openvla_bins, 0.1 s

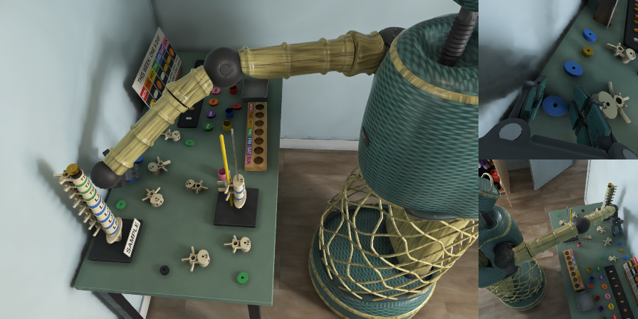R -410 46 1339, -1 0 100, 99 -13 1, 49. Base. Camera 1063, -7 -64 -77

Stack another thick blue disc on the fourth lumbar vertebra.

128 128 128 128 128 128 82 128 128 128
